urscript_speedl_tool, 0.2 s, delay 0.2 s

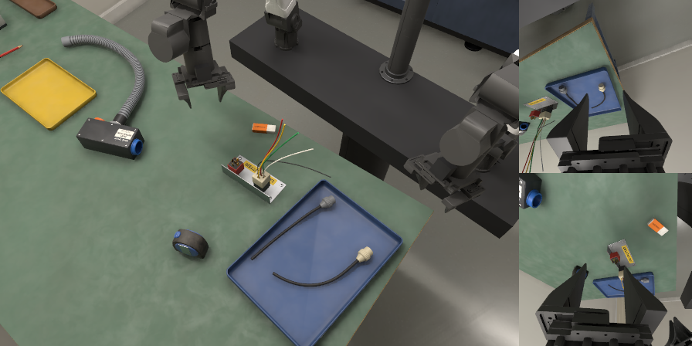R -162 687 631, 4 94 -35, 95 7 29, 65. L 302 715 385, -33 91 -26, 55 -4 -84, 60. Camera 866, -5 84 53, 100 6 0

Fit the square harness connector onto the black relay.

speedl(in_tool([0.173, 0.079, -0.074, 0.40, -0.11, 1.02]), a=5) # right
rq_move(35) # right
speedl(in_tool([0.000, 0.000, 0.000, 0.00, 0.00, 0.00]), a=5) # left
rq_move(53) # left
